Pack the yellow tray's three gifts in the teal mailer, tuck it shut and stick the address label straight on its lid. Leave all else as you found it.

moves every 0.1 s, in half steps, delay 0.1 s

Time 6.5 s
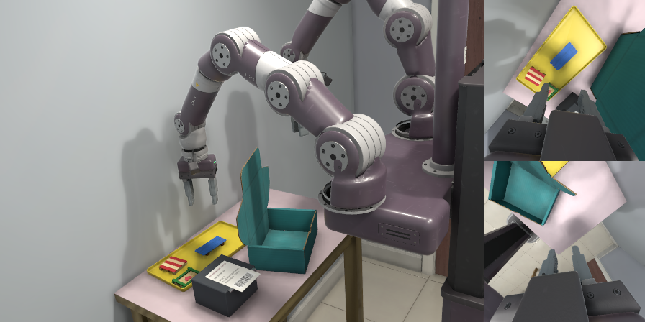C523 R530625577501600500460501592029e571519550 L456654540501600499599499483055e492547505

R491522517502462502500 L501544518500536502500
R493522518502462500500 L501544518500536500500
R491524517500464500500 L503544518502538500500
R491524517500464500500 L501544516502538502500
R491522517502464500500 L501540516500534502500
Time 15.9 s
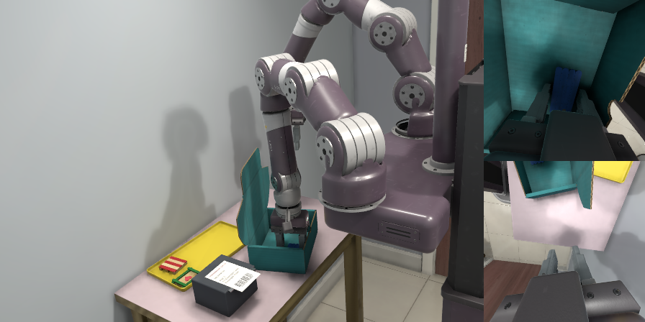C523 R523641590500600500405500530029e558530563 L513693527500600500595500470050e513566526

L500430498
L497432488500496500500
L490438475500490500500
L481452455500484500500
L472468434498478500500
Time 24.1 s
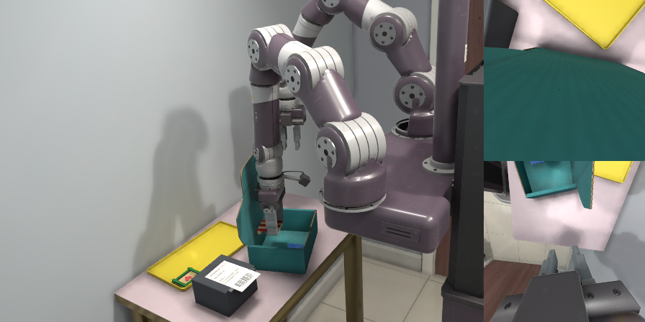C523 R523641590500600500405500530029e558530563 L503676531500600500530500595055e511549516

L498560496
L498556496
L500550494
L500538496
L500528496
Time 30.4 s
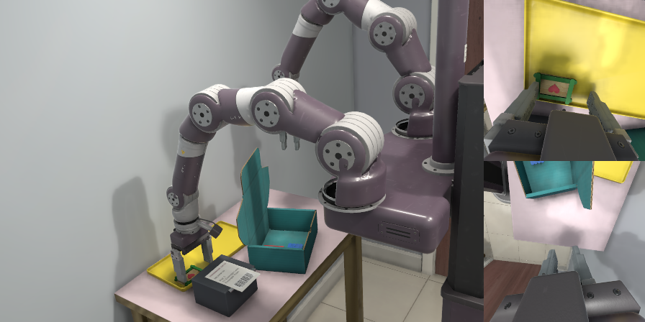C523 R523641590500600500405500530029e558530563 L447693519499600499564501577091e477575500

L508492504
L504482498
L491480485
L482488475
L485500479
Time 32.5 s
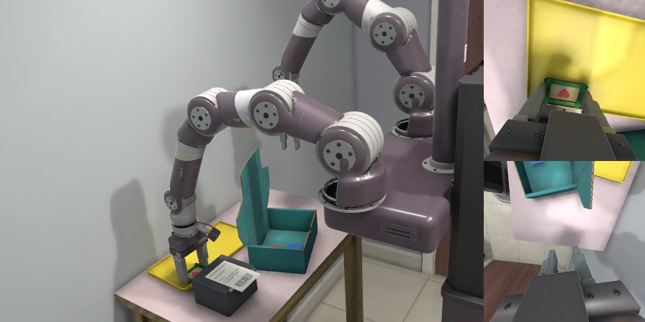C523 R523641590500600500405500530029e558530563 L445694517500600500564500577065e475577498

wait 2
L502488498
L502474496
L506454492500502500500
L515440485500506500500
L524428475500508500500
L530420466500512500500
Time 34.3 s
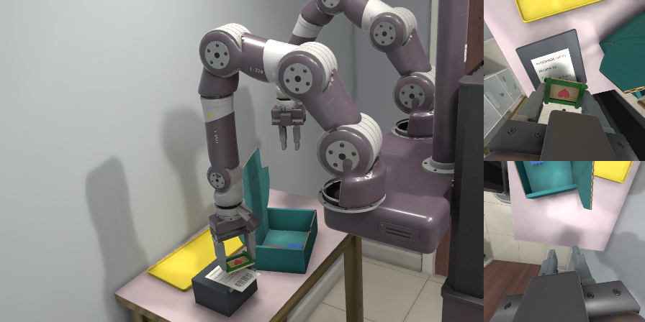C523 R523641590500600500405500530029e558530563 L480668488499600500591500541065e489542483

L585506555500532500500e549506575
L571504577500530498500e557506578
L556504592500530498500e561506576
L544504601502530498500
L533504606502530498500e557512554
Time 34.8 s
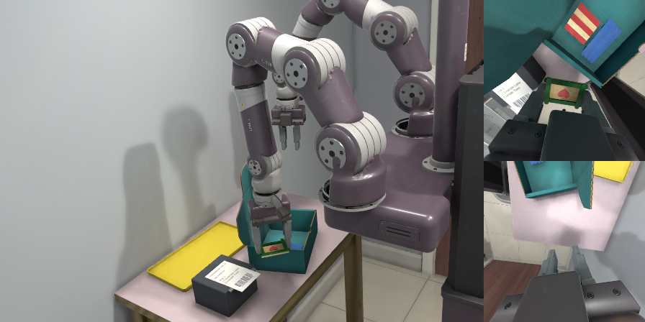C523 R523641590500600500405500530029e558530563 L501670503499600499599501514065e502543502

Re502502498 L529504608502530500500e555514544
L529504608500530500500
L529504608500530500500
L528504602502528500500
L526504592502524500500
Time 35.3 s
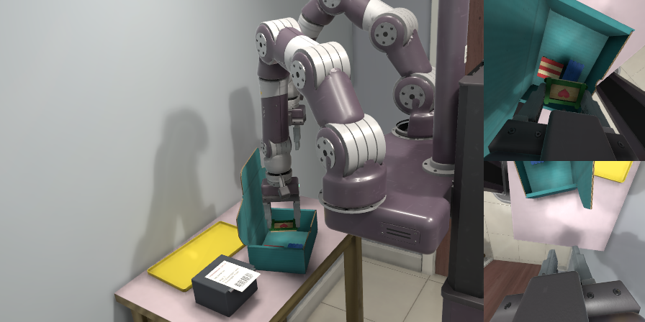C523 R523641590500600500405500530029e558530563 L509672532500600499599500485065e516547515

L520502571502520500500
L513500549502514500500
L506498524
L503498508
hold
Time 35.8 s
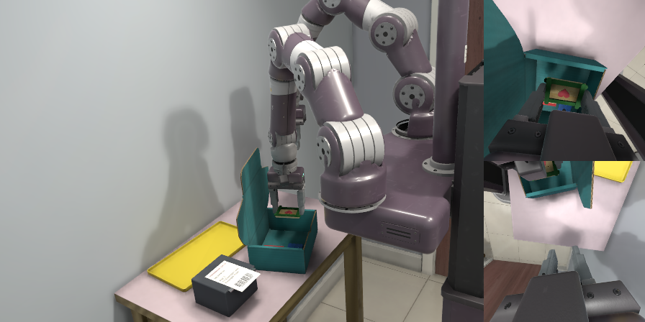C523 R523641590500600500405500530029e558530563 L514672548499600500595500470065e522551522

hold
L498518498
L498540498
L498554498
L498560498502502500500
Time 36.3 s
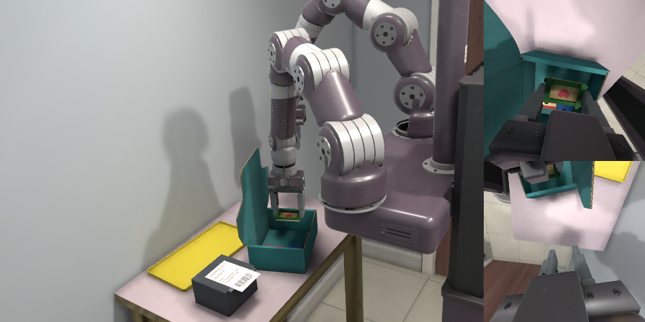C523 R523641590500600500405500530029e558530563 L514677549500600499596500470065e521555523

L498558496
L500550498
L500538498
L500526498
L500516496
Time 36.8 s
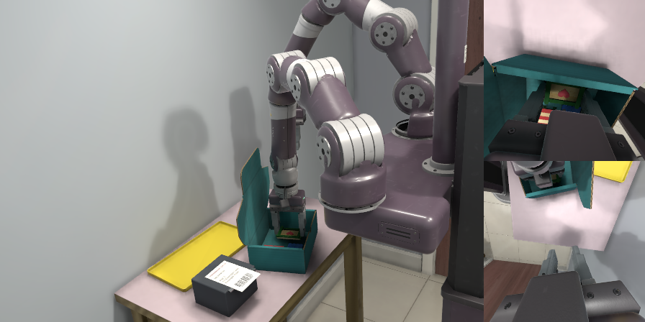C523 R523641590500600500405500530029e558530563 L513691549500600500595500469065e520567528

L500510498500500500510
hold
hold
hold
hold
hold
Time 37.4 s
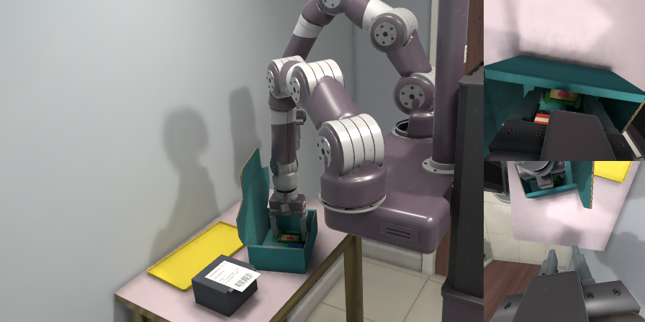C523 R523641590500600500405500530029e558530563 L513694549500600500595500469075e519570528

L500474498
L500448498
L502428498
L502418496
L500418498
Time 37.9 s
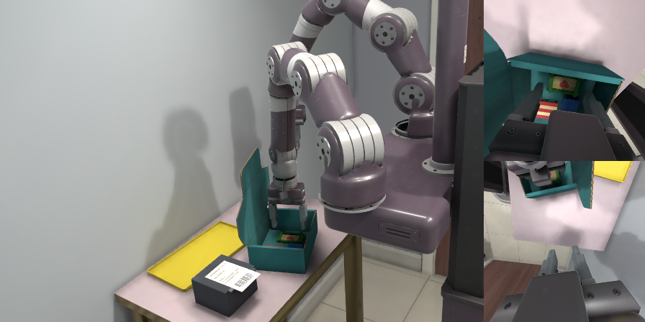C523 R523641590500600500405500530029e558530563 L513682549500600500595501470075e520561526

L500424498
L500440498
L500458498
L500478498
hold
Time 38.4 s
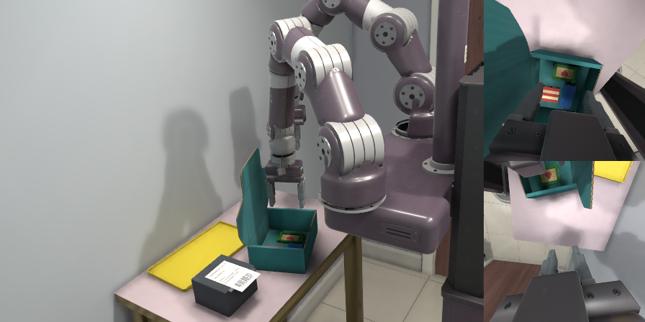C523 R523641590500600500405500530029e558530563 L513667548500600500595500470075e522547519

hold
hold
B498498503
B494493513
B488486527
B481478541
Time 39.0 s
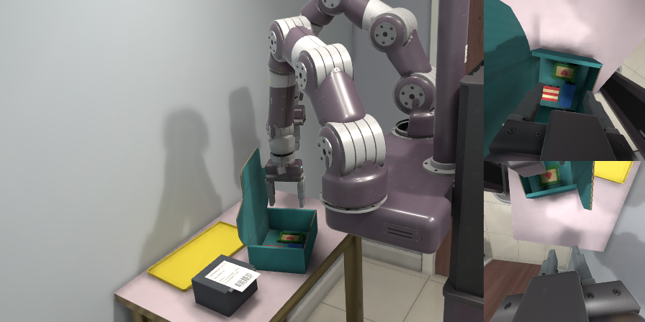C523 R523641590500600500404500530029e559530563 L513666548500600500595500470075e523546518

B476471553
B472465562
B469461569
B468459573
B468459574
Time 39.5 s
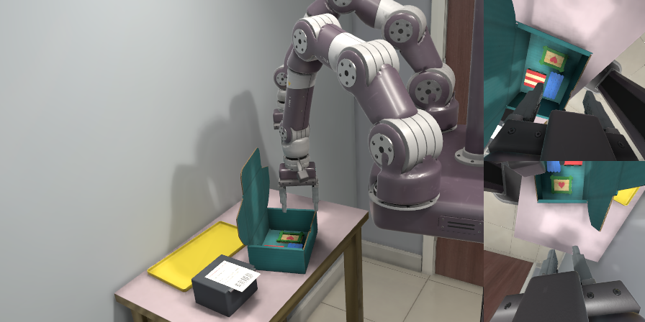C523 R523641581500600500400500509029e564530562 L523666538500600500600500491075e538546511

B468460572
B470463567
B474468559
B479474549
B484480537
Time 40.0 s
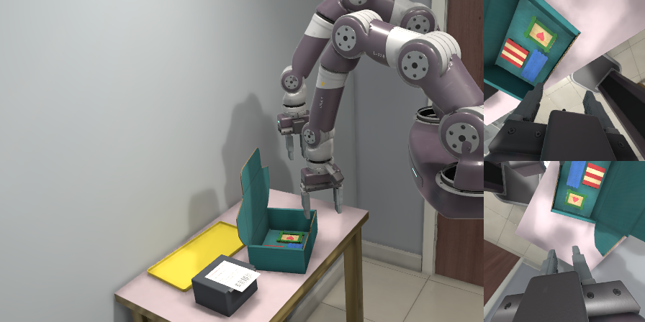C523 R526641571500600500401500483029e570531563 L537666529500600500599500516075e558546507

B489488523
B496495509
hold
hold
hold
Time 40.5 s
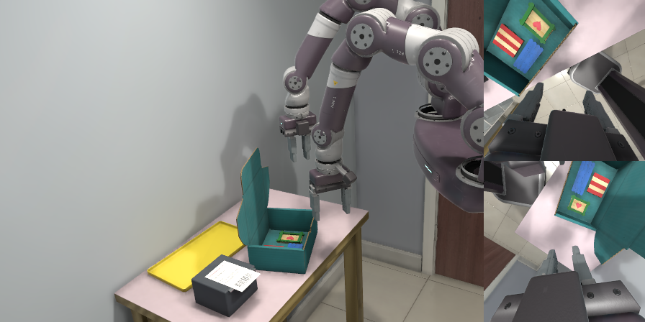C523 R527641568500600500403500476029e571530563 L540666527500600500597500524075e563546507

hold
hold
hold
hold
R498498498500502500500 L498498496502500502460
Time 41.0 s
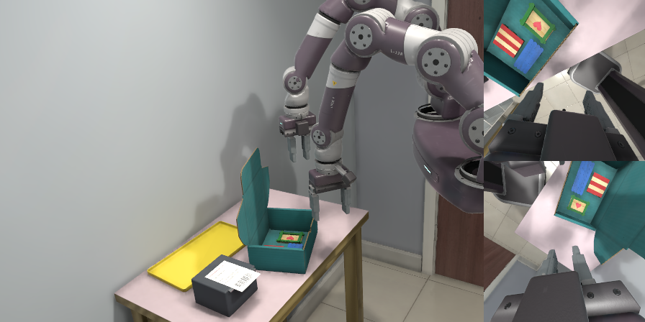C523 R527641568500600500403500476029e571530563 L540666527500600500597500524075e563546507

R490498503498508500500 L481490487506504506460
R478498507498516500500 L462482474509508513460
R467498510498524500500 L446476463513512521500
R461498512496528500500 L435472456514512527500
R457498513494528502500 L431468452512514531500
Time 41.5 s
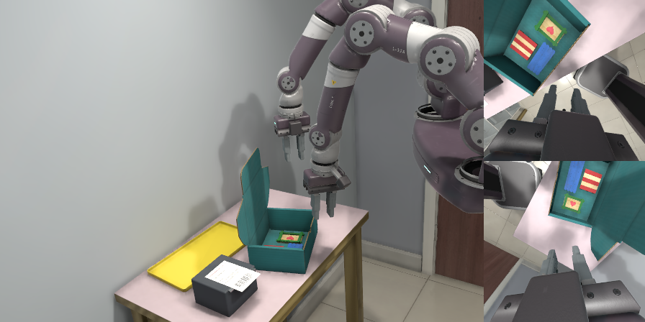C523 R522641569500600498401500487029e569532564 L533663523491599507598508519030e562543501

R455498515496530502500 L429468451510514533500
R457498515496530502500 L427466451508512535500e489486453
R457498515496530502500 L423466449504512536500e489492457
R459498513496528502500 L427466449500510534500e490496461
R463498512496526500500 L433470454498508528500e488500465
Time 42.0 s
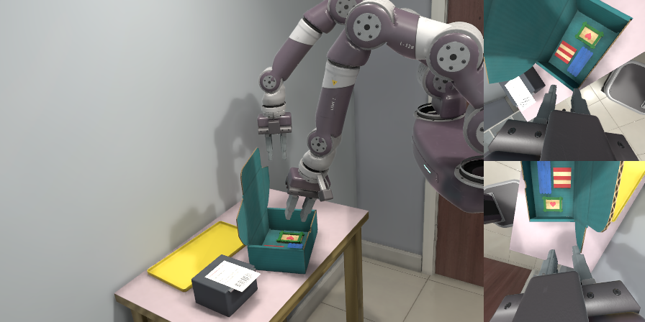C523 R510641574499600494401499514029e562538568 L513655511464591518593535509030e559539488

R471498510496520500500e488516505 L438474464501510514500e480498467
R482498507498512502500e492516505 L447480475506512502500e474500466
R492498503500506502500e496508504 L463486486508512493500e485502481
L474490492511514489500
L480492495511514487500
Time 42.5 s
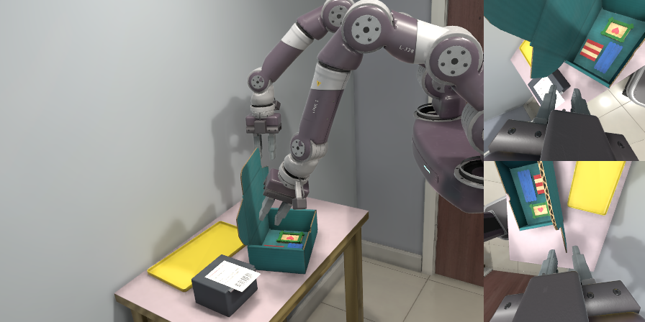C523 R503641576497600492404500530029e559543570 L499650503456587524589545502030e555538479

L480496499513514483500
L474492498513516479500
L472492492511518477500
L473492488512520475500
L469490490512520473500
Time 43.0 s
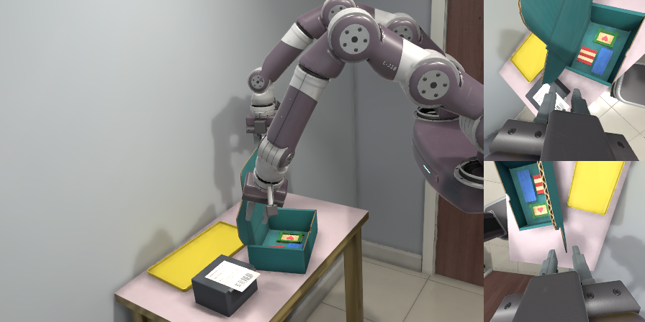C523 R503641576497600492405500530029e559542570 L490648502477589540596528492030e546541473

L467488490514520473500
L469488490514520475500
L470488492513518477500
L474490494511516481500
L482492497509512485500
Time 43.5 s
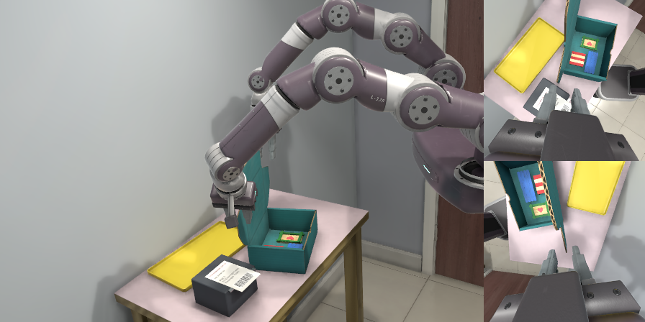C523 R503641576497600492405500530029e559542570 L481645500507585552597507476030e536559467

L490494497507508490500
hold
hold
hold
hold
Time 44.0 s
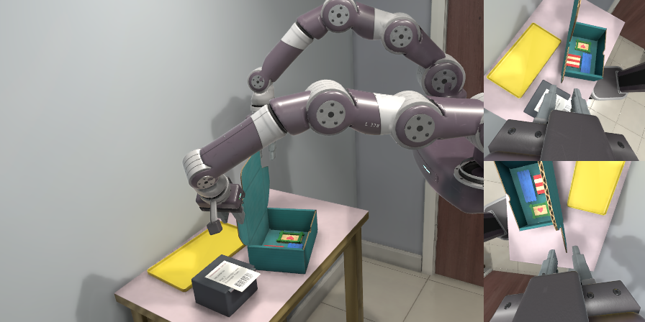C523 R503641576497600492405500530029e559542570 L478644499517582555595500470030e532571466

hold
hold
L504498502
hold
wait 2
R502508500 L504508506
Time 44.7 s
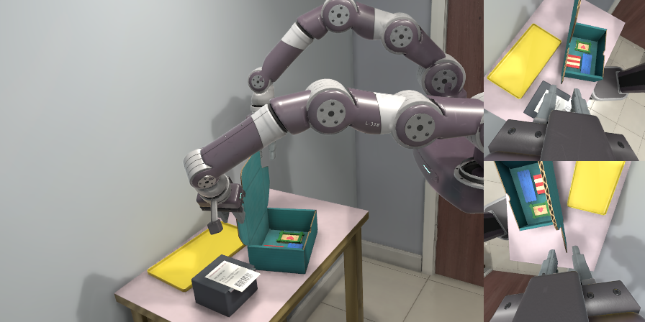C523 R503641576497600492405500530029e559542570 L478644500517582555595500470030e533571466

R502520500 L505518512
R500528500 L507526518
R500530500 L507530520
R502530498 L507532522
R502528498 L507532522
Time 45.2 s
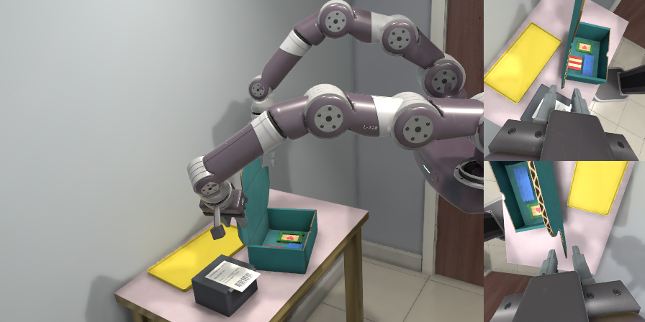C523 R502647576497600492405500530029e557546570 L479650504517582555595500470030e532574468

R502522498 L507530522
R502514500 L507526520500500500500
R502506500 L505520514
L505514510
L504506504
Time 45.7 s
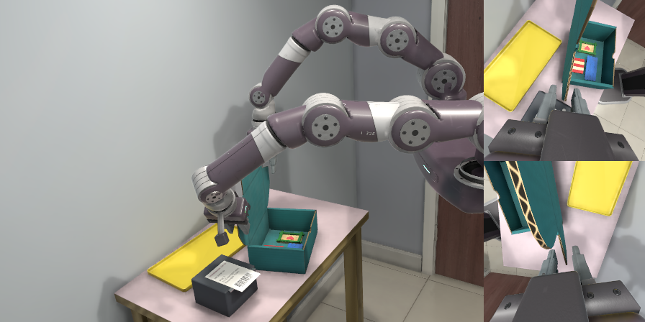C523 R502652576497600492405500530029e555549571 L480658509518582555595500470030e531579471

hold
hold
R502498500500500500470 L502498500500500500471
hold
hold
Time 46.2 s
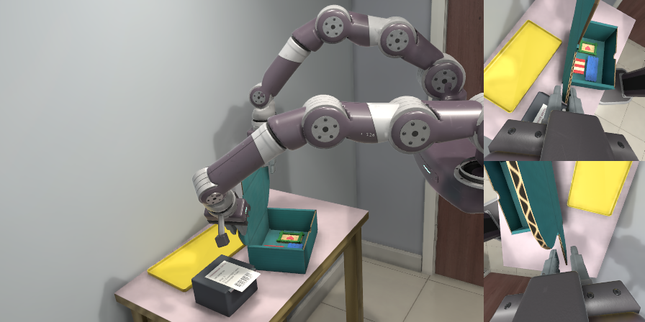C523 R502652576497600492405500530008e555549571 L480659509518582555595500470006e531580471

L504498498
hold
hold
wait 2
R508498497500516500500 L510498499500484500500
R514498493500532500500 L516498497500468500500
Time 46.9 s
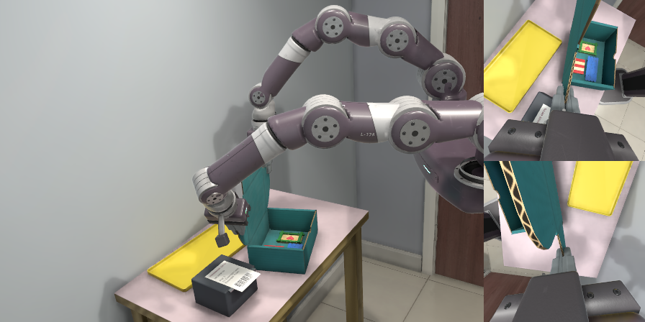C523 R502652576498600492405500530001e555549571 L480659509517582555595500470006e531580471

R519498491500540500500 L520498497500462500500
R517498491500540500500 L520496499500462500500
R515498489500540500500 L520496501500462500500
R515496487500540500500 L520496503500462500500
R517498487500538500500 L520498505500462500500
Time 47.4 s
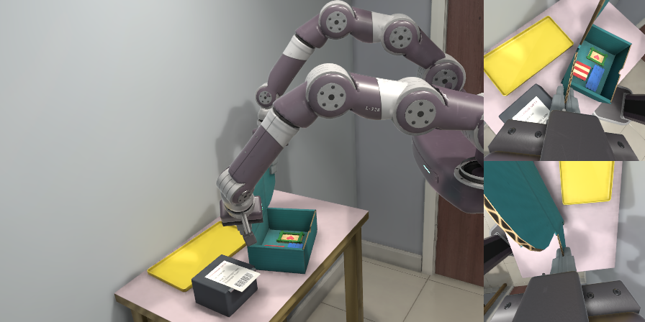C523 R506652574495600493420500560001e558546569 L484659509498582558600500503006e535563470

R515498485500538500500 L520496507500462500500
R513498485500540500500 L520496507500464500500
R511498483500540500500 L519496509500464500500
R511498483498538500500 L517498511500462500500
R511498483498538500500 L515498513500462500500
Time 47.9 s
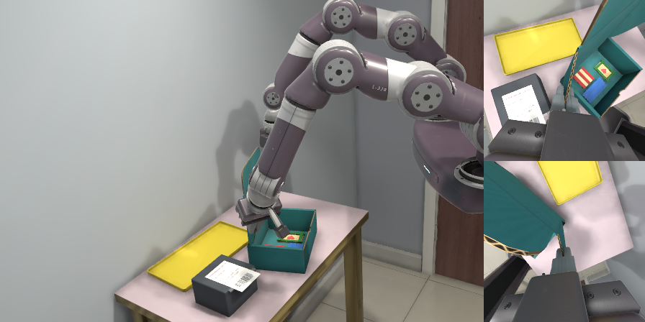C523 R509651571492600496447500585001e560543567 L488659509477582553592500539006e539553473

R509498483500538500500 L517498515500464498500
R507498480500538500500 L515496515500464498500
R505498480498538502500 L515496515500462500500
R505498480498538502500 L515498517500462500500
R505500480500538502500 L515498517502464502500
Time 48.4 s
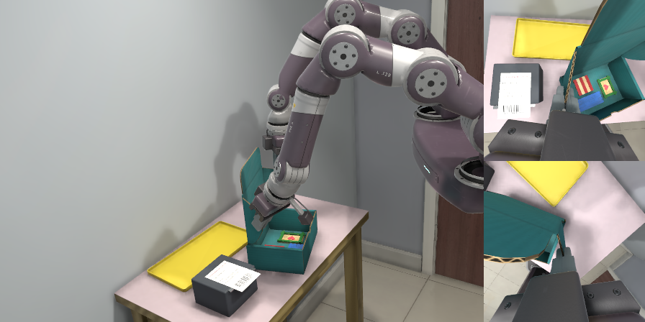C523 R511651567492600499480500598001e561541564 L492659512460582541572500569006e544548480

R505500478500536506500 L513498517504466504500
R507502478499534510500 L513500517505466508500
R509504479497534512510 L515502517507466510500
R511504477493532514508 L515504517507468514500
R514506475489528517500 L513506515509470517500
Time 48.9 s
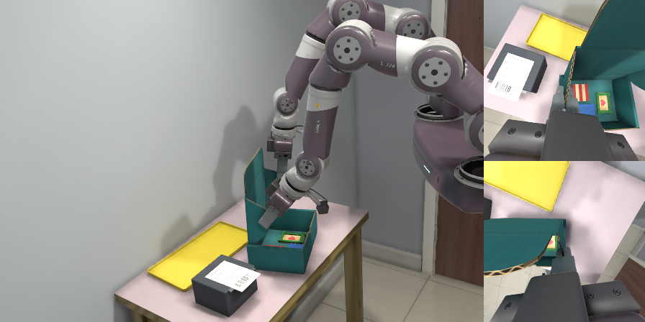C523 R512652562486599503515499599001e562540559 L496660515445579527545501589006e550548490

R515512477489524523500 L515508511511474523500
R519516479492516528500 L518512507512480527500
R523520481496506532500e500502492 L516516503512490533500e504562528
R525522486500498534500 L516520499512500535500
R525524488502492536500 L516522497512504537500
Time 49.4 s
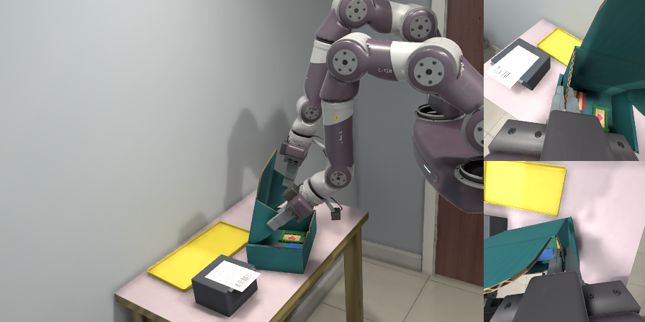C523 R516656558468595500531511594009e565539557 L500662516427565520525499597006e552558500

R523522491502490536500 L514522497510504535500
R518518493502490530500 L512520499508504529500
R514510495503492522506 L508514500505504520500
R519492491 L506506498501504510500
R527470490500496502500 L504500498500504504500
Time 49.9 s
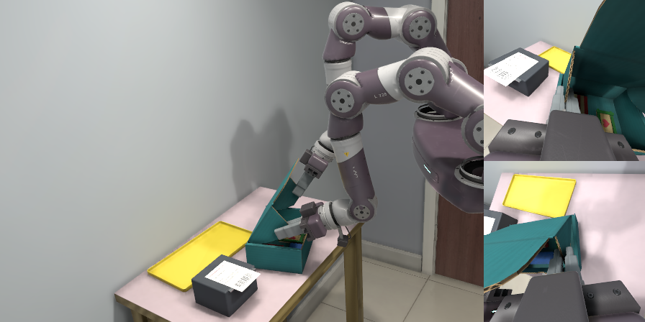C523 R522662556441581499520517597015e562547556 L503668515411537527528499596006e550578502

R533452490502492498500
R533444490508488497500
R531442492512480493500
R528442496517476491500
R528440498519472489500
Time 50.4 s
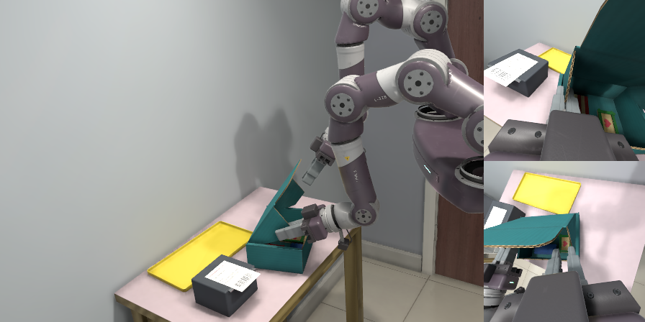C523 R529651553442581497511511599015e572535555 L504669514411536528530500595006e550579502

R524440498519472487540 L502498500500500502500
R514446495519470487540 L502500500500500504500
R502454492517470487540 L504504500501500508500
R481464487517470487529 L504506500501500508500
R459472483515470487500 L504506498501500508500
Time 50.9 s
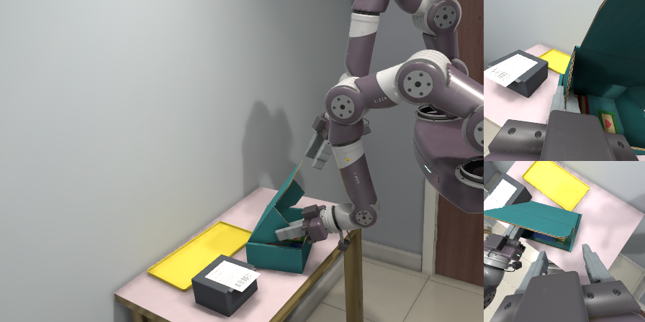C523 R534637552451587497484495599064e587522556 L504669515410533528530500595006e550581502

R445480481515468487500 L504506498503502508500
R441484478515468489500 L504506498503500508500
R443488476513468489500 L504506498502500506500
R449494477513468489500 L504504498502500506500
R457506477515470489500 L504504498
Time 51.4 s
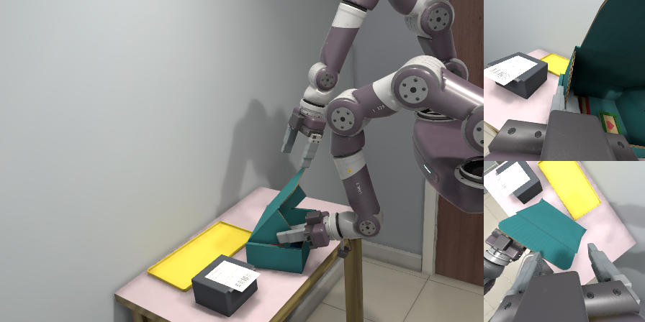C523 R521632548462592496458486590083e582522554 L504671515408526529530500595006e550588502

R465514478515472489500 L504502500500500502500
R475516480513478491500 L504500500
R487516485510484495500
R505518484510480493500
R521522481511474487500
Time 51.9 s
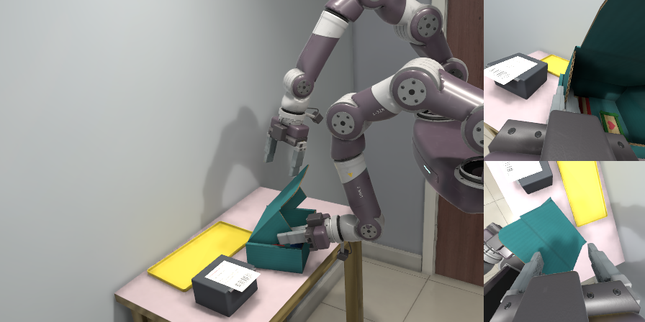C523 R511635542473596500435482573083e573528550 L504671514407524529530500595006e550590502

R525530480511470483500
R523540479509468483500
R519548483505468482500
R515554485503468480500 L500498500
R507556486499466480500
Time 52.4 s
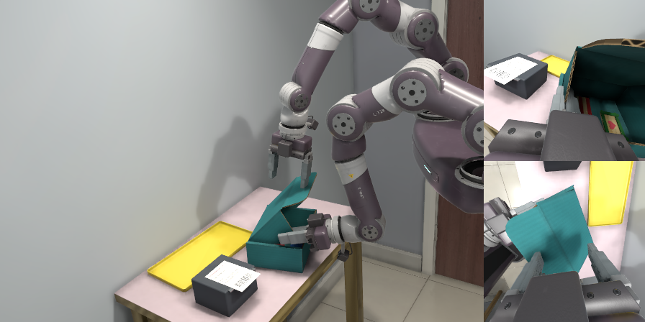C523 R515644537487599503415487551083e567534545 L505671514407523530531500595006e551591502

R499556488497468482500
R494554496495478484500
R490550501495488484500
R486544505495496486500
R484534507497500490500
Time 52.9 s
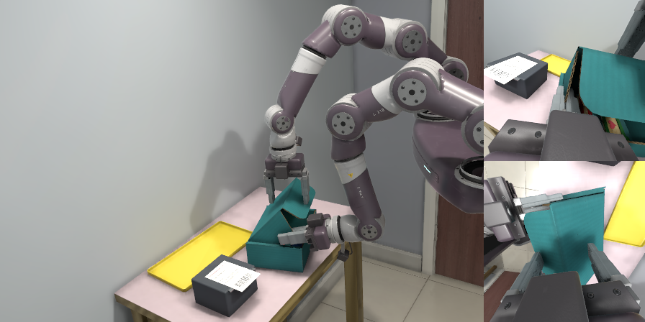C523 R514657535505600499405505530083e556548544 L504672514408524530531500595006e550590502

R486522505498502496500
R488514505498502500500
hold
R498504502500500502500
hold
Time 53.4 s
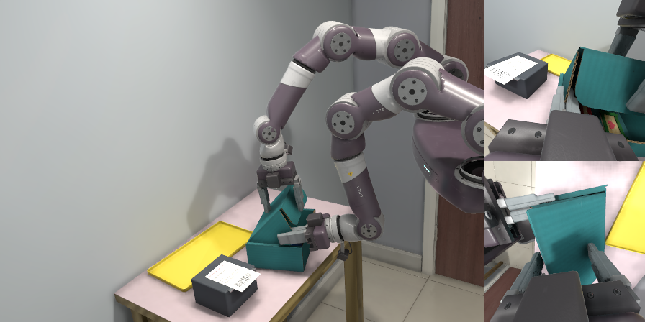C523 R511663536511599497405512530083e551555546 L504671514408524529530500595006e550589502

hold
R500498498500502500490 L502500500
R502496496498502498500 L502504500502500502510
L502502500500500502507
R504498498500500498497 L500500500500500500500
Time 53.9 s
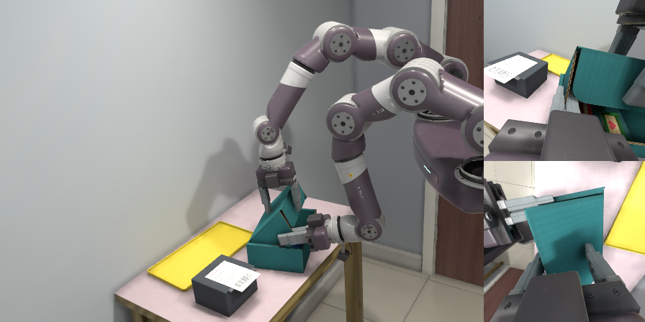C523 R510663536512599496405512530074e551556546 L504672514407524530530500595015e550590502

hold
L504498498
L516496495
L531494492
L543494489
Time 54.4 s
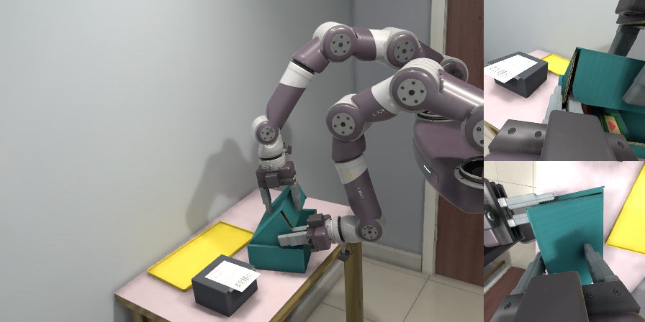C523 R511662536513599496406513530071e551556546 L505672514408524530530500595013e551590502

L547496485
L541498485
L527498482502500500511
R504502500502500504500 L508496470510500497500
R506506498503500510500 L491496459521498491500
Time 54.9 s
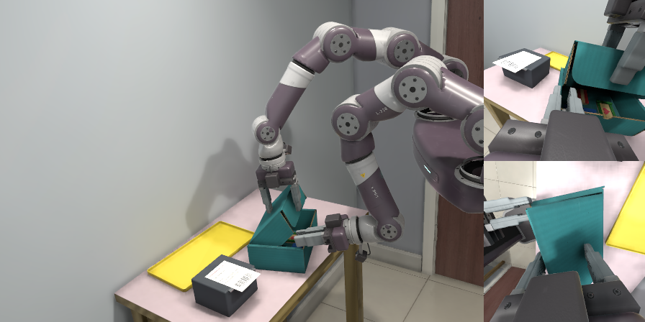C523 R511662536513599496406513530071e551556546 L515671510408524530531499595024e553592504

R510514497505500518500 L483496459529498488500
R514522495506500524500 L480498467531500486500
R516526495502500528500 L480498473531500484500
R516528495494498530500 L480498475533500484500
R514528497492498528500 L482500475533500484500
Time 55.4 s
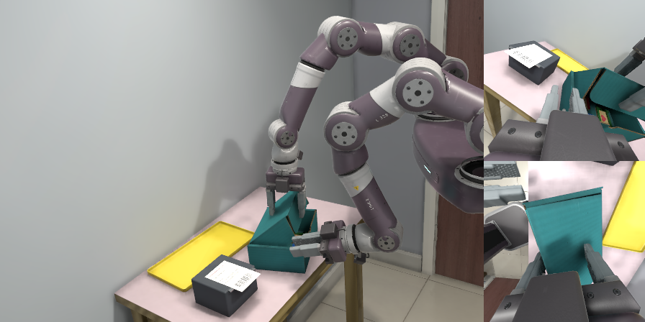C523 R512666535494600500405494530071e554552543 L511671501410527535528473592024e545590487

R512526499493498522500 L482500475531500484500
R510522501495498516500 L479500477531500484500
R508518500497498512512 L479498477531500484500
R512514501 L479498477531500484500
R512506499500500500510 L481498477533500484500
